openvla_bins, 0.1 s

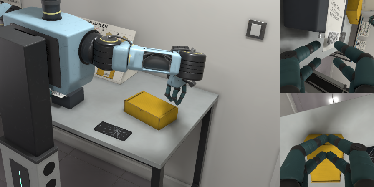R 153 29 1643, -5 87 50, -67 34 -66, 0, tips 19 -6 130, 19 7 131, -19 5 130, -19 -9 130. L -430 2 1780, 81 58 7, 52 -66 -54, 24, tips 19 20 131, 19 -20 131, -19 -20 131, -19 20 131. Base. Camera 986, 5 -87 -50

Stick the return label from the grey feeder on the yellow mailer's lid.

128 128 128 128 128 128 0 128 128 128 128 128 128 128 128 128 128 128 128 128 128 128 128 128 128 43 128 125 128 128 132 128 128 132 128 128 124 128 128 128 128
